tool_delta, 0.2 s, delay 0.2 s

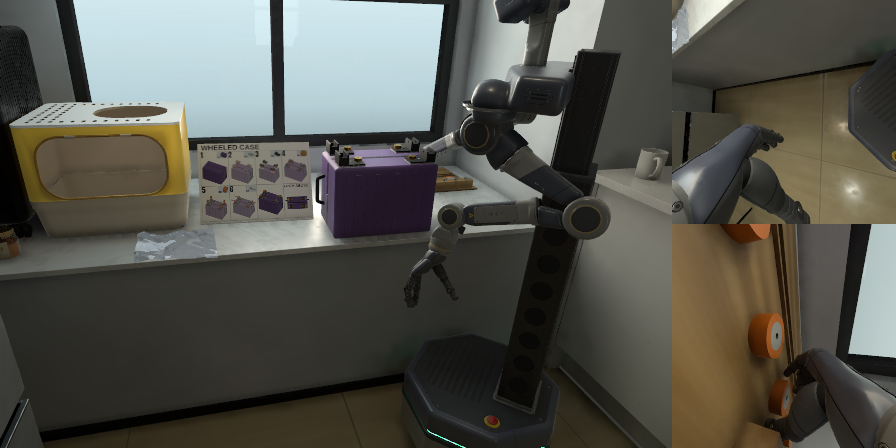R 453 695 2061, 65 70 29, -40 -1 92, 44, tips 15 7 124, 15 87 125, 6 44 74, -10 40 66, -21 39 60. L 284 689 1050, 25 86 -44, 80 -44 -41, 96, tips 15 12 123, 21 -106 124, 4 -106 125, -13 -107 122, -28 -104 102. Base. Camera 1392, 1 41 91, 100 -3 0

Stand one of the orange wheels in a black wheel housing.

R500500500500500500489t500507500i500491500m500500500r500500500l500500500 L500500500 B500500500
